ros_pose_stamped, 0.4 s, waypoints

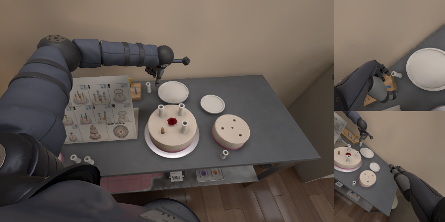R 444 -263 415, 0 1 -100, 83 56 1, 29, tips 55 104 74, 27 143 97, 4 154 102, -18 145 98, -40 123 85. L 622 329 154, -12 16 -98, -80 -60 0, 30, tips 15 -16 124, 16 -78 126, 6 -44 74, -10 -40 66, -22 -39 59. Base. Head 25 53. Camera 118 31 664, 55 26 -80, 42 -91 0
right_pose: {position: {x: 0.4444, y: -0.2630, z: 0.4152}, orientation: {x: -0.467, y: -0.884, z: -0.007, w: 0.001}}
right_gripper: {position: 0.0295}
right_thumb: {thumb_x: 0.0555, thumb_y: 0.1039, thumb_z: 0.0744}
right_index: {index_x: 0.0265, index_y: 0.1431, index_z: 0.0970}
right_middle: {middle_x: 0.0041, middle_y: 0.1537, middle_z: 0.1019}
right_ring: {ring_x: -0.0176, ring_y: 0.1447, ring_z: 0.0977}
right_little: {little_x: -0.0402, little_y: 0.1228, little_z: 0.0850}
left_pose: {position: {x: 0.6218, y: 0.3295, z: 0.1537}, orientation: {x: -0.890, y: 0.445, z: 0.091, w: 0.047}}
left_gripper: {position: 0.0298}
left_thumb: {thumb_x: 0.0149, thumb_y: -0.0158, thumb_z: 0.1244}
left_index: {index_x: 0.0155, index_y: -0.0775, index_z: 0.1258}
left_middle: {middle_x: 0.0065, middle_y: -0.0436, middle_z: 0.0745}
left_ring: {ring_x: -0.0097, ring_y: -0.0403, ring_z: 0.0660}
left_little: {little_x: -0.0216, little_y: -0.0394, little_z: 0.0594}
base: {forward: 0.0000, left: 0.0000, turn_left: 0.000}
head: {pan: 0.437, tilt: 0.923}

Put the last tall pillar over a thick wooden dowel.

right_pose: {position: {x: 0.4443, y: -0.2632, z: 0.4150}, orientation: {x: -0.467, y: -0.884, z: -0.007, w: 0.002}}
right_gripper: {position: 0.0301}
right_thumb: {thumb_x: 0.0559, thumb_y: 0.1037, thumb_z: 0.0744}
right_index: {index_x: 0.0265, index_y: 0.1432, index_z: 0.0969}
right_ring: {ring_x: -0.0174, ring_y: 0.1448, ring_z: 0.0978}
right_little: {little_x: -0.0401, little_y: 0.1226, little_z: 0.0851}
left_pose: {position: {x: 0.6620, y: 0.4048, z: 0.0910}, orientation: {x: -0.969, y: 0.213, z: 0.127, w: 0.026}}
left_gripper: {position: 0.0304}
left_thumb: {thumb_x: 0.0150, thumb_y: -0.0153, thumb_z: 0.1244}
left_middle: {middle_x: 0.0057, middle_y: -0.0434, middle_z: 0.0745}
left_ring: {ring_x: -0.0098, ring_y: -0.0404, ring_z: 0.0654}
left_little: {little_x: -0.0214, little_y: -0.0393, little_z: 0.0587}
